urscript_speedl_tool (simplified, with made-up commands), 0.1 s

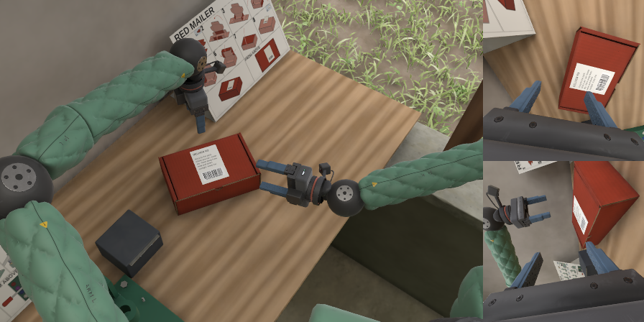R 50 988 668, -91 14 40, 13 99 -5, 80. L -127 969 845, 0 100 -1, 37 -1 -93, 80. Base. Camera 1149, 0 81 59, 100 0 0

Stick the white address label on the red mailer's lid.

right: speedl(in_tool([-0.005, -0.003, -0.002, 0.00, 0.00, 0.00]), a=5)
right: rq_move(69)
left: speedl(in_tool([-0.003, 0.005, -0.004, 0.00, 0.00, 0.00]), a=5)
left: rq_move(70)
set_base([0.000, 0.000, 0.00])
